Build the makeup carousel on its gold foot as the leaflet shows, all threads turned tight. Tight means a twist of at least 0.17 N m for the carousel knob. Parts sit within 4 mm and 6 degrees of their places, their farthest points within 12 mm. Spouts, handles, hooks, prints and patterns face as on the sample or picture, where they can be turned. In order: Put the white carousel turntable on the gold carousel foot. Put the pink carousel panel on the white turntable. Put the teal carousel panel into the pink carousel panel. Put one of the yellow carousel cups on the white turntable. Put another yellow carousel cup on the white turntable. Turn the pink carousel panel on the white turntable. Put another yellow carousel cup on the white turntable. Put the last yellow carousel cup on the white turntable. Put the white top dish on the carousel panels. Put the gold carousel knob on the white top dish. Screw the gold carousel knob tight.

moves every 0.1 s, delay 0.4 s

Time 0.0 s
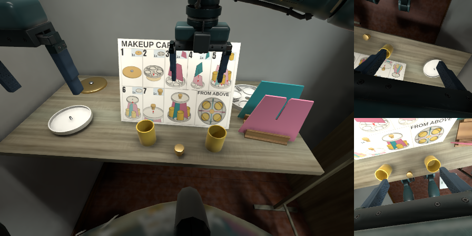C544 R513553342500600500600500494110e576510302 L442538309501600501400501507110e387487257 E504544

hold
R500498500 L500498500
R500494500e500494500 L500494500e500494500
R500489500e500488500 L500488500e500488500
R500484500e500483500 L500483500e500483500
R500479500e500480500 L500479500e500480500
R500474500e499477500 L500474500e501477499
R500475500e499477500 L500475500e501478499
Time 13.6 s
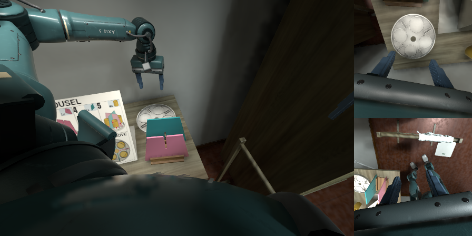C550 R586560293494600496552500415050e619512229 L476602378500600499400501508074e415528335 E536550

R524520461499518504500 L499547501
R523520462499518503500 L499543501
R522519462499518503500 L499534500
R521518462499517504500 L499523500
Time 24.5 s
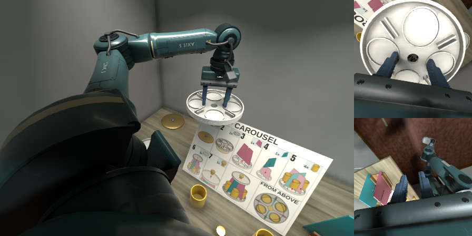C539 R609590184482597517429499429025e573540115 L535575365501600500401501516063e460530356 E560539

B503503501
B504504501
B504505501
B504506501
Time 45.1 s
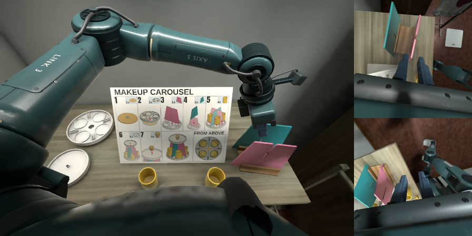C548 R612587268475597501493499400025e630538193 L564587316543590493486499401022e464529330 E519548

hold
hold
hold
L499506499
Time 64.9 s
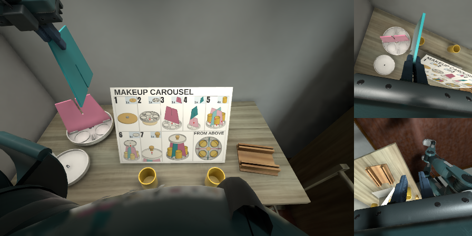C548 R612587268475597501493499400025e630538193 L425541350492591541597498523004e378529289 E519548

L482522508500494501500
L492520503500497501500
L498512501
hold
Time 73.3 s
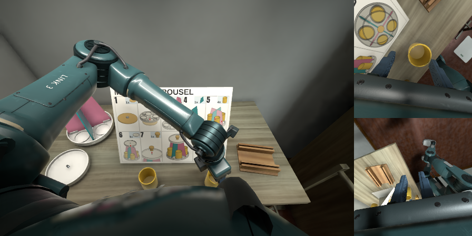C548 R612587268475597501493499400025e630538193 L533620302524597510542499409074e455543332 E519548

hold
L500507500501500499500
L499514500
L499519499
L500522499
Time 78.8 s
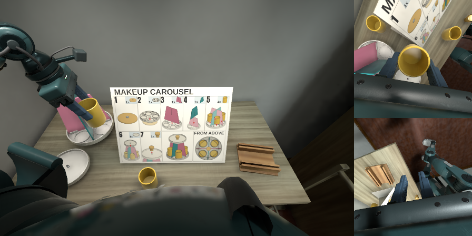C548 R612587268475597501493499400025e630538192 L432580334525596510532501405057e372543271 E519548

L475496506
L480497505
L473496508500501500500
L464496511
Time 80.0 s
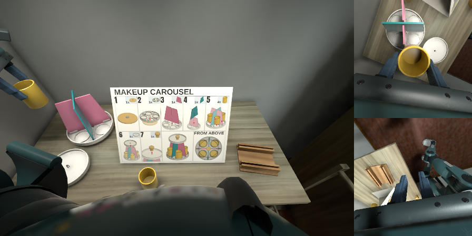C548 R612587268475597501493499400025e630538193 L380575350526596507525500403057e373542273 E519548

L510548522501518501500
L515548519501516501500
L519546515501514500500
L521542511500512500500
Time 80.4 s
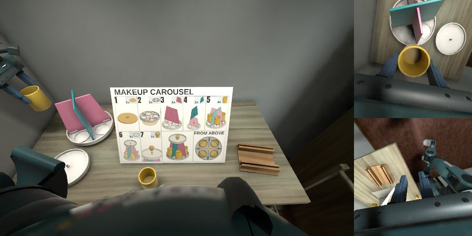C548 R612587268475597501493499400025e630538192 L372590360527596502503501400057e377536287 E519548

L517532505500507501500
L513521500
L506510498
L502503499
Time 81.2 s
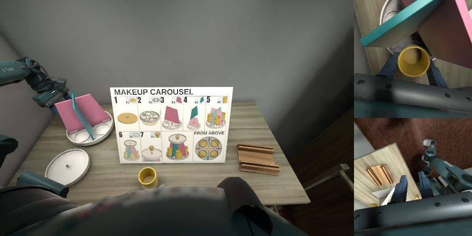C548 R612587268475597501493499400025e630538193 L384622370526596494472501404057e389541305 E519548

L505506499
L504507499e502499503
L503507500
L501506500
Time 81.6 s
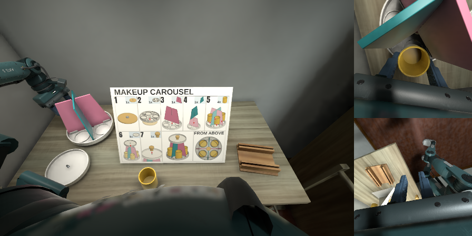C548 R612587268475597501493499400025e630538193 L385622370526596494473502404057e389541305 E519548

L500505500
hold
hold
hold
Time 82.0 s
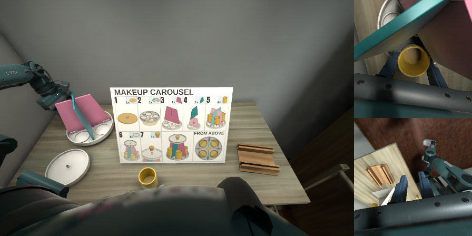C548 R612587268475597501493499400025e630538193 L386625369527596494473502404057e390542306 E519548

L500500500500500500507
hold
hold
hold
L497496501
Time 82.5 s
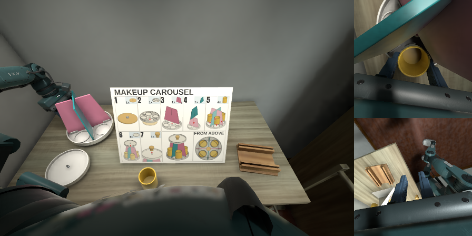C548 R612587268475597501493499400025e630538193 L386626369527596494473502404057e390542306 E519548

L491489502
L486481503
L483474502500501500500
L488467496
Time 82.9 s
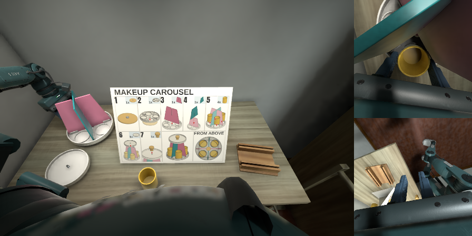C548 R612587268475597501493499400025e630538193 L386626369527596494473502404064e390542306 E519548

L498462488499501499500
L507458481499502498510
L513456477499502498500
L519458473499502498500
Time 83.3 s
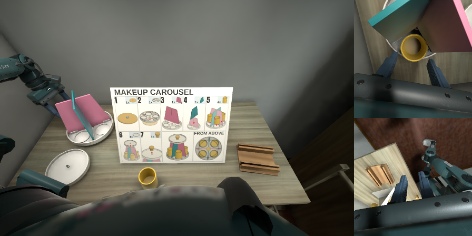C548 R612587268475597501493499400025e630538192 L380617370527596494472502404064e390541306 E519548

L524463470499503498500
L529469468498503497500
L535478466498503497500
L540490466498503497500
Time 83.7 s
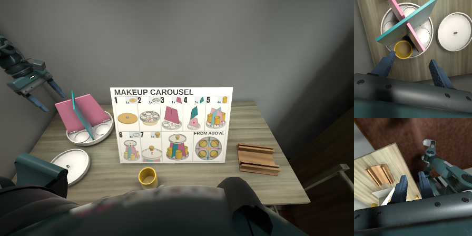C548 R612587268475597501493499400025e630538193 L383598362528596493470502405074e381535294 E519548

L543501467498504497500e495513478
L543511468498503497500e496512481
L543519471498503497500e497509484
L542524474498503497500e498505489
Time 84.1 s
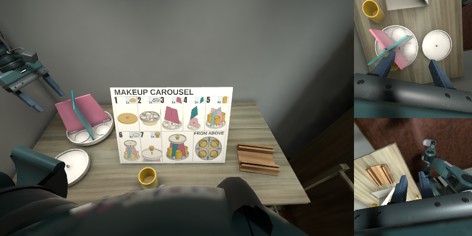C548 R612587268475597501493499400025e630538193 L396586347530595490465501406074e374539279 E519548

L542527476498502497500e499503494
L541530476498502497500
L540531476498502498500
L540530477499502498500
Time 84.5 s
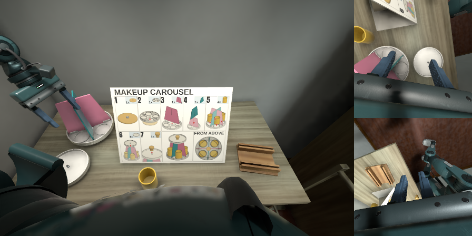C548 R612587268475597501493499400025e630538193 L414591334532594487461501408074e372544270 E519548

L540529478499502498500
L541527477499502498500
L542524477499502498500
L544520476
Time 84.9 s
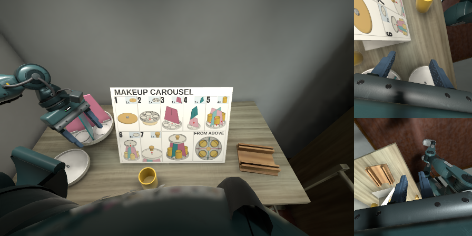C548 R612587268475597501493499400025e630538193 L432604324534593484458500409074e372544270 E519548

L546517476499501499500
Re500499500 L546513477499502498500e518499540
L545509478
L539505481
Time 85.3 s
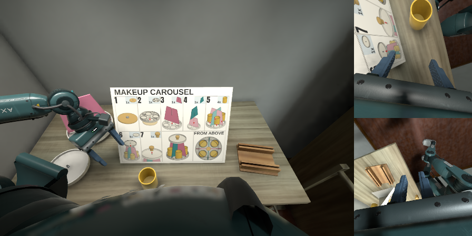C548 R612587268475597501493499400025e630538193 L450616314536592482455500410074e374540278 E519548

L529501487
L517500492500500499500
L507500497
hold
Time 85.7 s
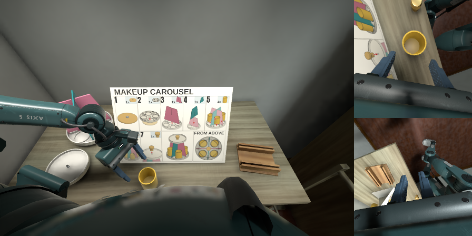C548 R612587268475597501493499400025e630537193 L470621304537591480454500411074e382539295 E519548

L500500500
hold
hold
L500507500
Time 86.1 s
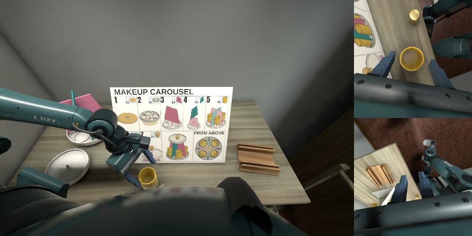C548 R612587268475597501493499400025e630537193 L476621301538590480454500411074e387540303 E519548

L499514500
L499520501
L500522501
L500519500
L500513500e501508501
L500506500
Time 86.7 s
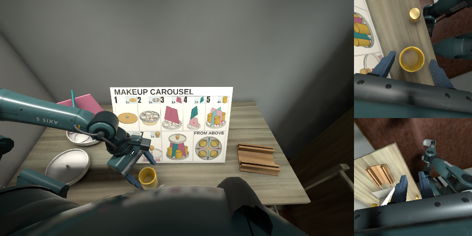C548 R612587268475597501493499400025e630537193 L476624301538590480454500411074e388541304 E519548

hold
hold
L500500500500501500481
hold
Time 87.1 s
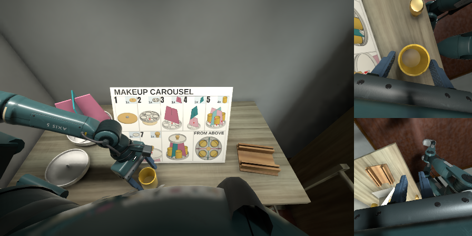C548 R612587268475597501493499400025e630537193 L477632301538590480454500411074e390545306 E519548

hold
hold
hold
hold
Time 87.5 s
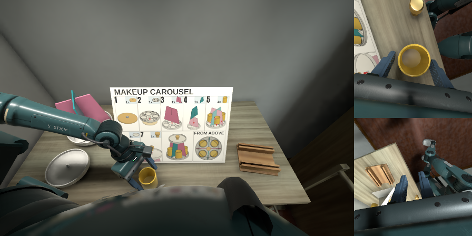C548 R612587268475597501493499400025e630537193 L477632301538590480453500412074e390545306 E519548

hold
hold
L500500500500499500497
hold
hold
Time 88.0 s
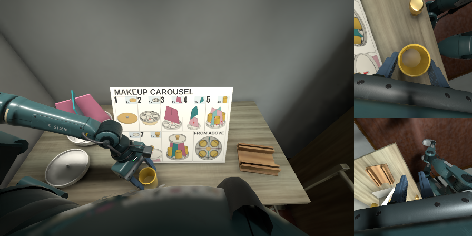C548 R612587268475597501493499400025e630537193 L477632301538590480453500412058e390545306 E519548

hold
L499492500
L498482502500499500500
L494475508500496500500
L489472515500492500500
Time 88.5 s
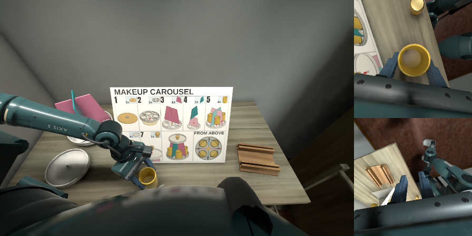C548 R612587268475597501493499400025e630537193 L477632301538590480454500411056e390545306 E519548

L482472520500487500500
L478475523500484500500
L475478523500483500500
L473481521500483500500
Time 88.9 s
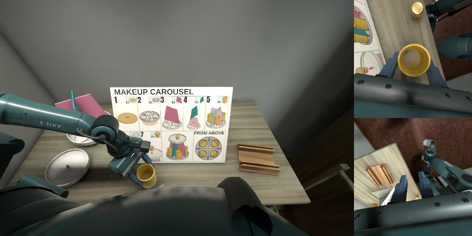C548 R612587268475597501493499400025e630537193 L475626303539590481456500410056e387543302 E519548

L472484516500483501500
L471487512500482501500
L471490507500482500500
L470492504500483500500
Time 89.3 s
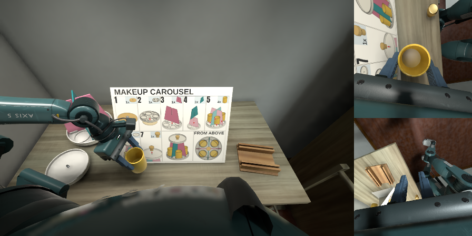C548 R612587268475597501493499400025e630537193 L466614312542590490477500403056e378539288 E519548

L469493503500483500500e494502459
L469493502500482500500e496503459
L469494501500482500500e499503461
L468494501500483500500e501501464
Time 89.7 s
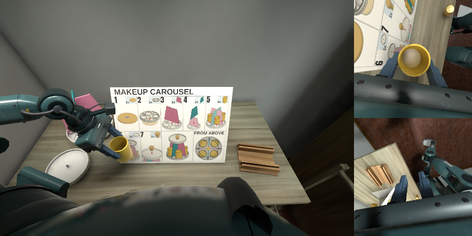C548 R612587268475597501493499400025e630537192 L453608318542591502504500400056e372538272 E519548

L468494502500483500500e502501466
L468494502500482501500e504501471
L469495504499482501500e503501475
L469497506500482500500
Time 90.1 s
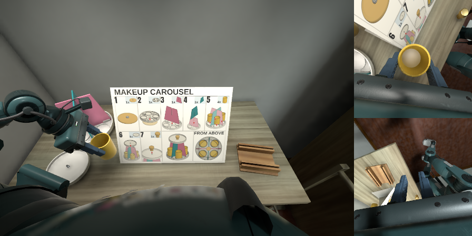C548 R612587268475597501493499400025e630537193 L439605319541590513530500405056e370539254 E519548

L470501509500483500500
L470504511500483500500
L471506515500482500500e501503499
L472509518500482500500
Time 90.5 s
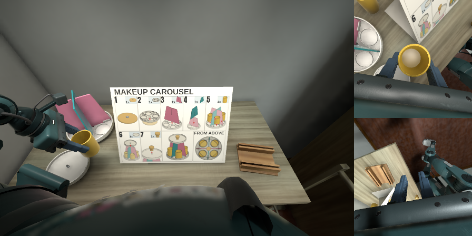C548 R612587268475597501493499400025e630537193 L425602320535591523554500416056e372540241 E519548

L474512522500483500500
L474515525500483501500
L475517527500482501500
L476519528500483500500e497504523
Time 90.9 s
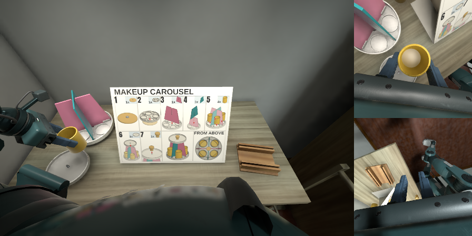C548 R612587268475597501493499400025e630537193 L412603325528591532575500433056e372540237 E519548

L481521527500486500500
L487522526500489501500
L494521520500494501500
L499517513500497500500
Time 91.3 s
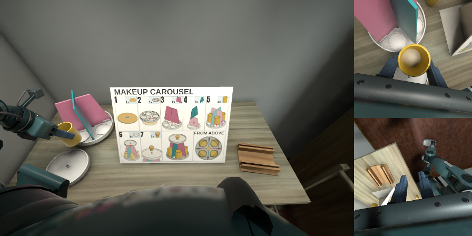C548 R612587268475597501493499400025e630537193 L400610335519591538590500456056e371540244 E519548

L500509506
hold
hold
hold
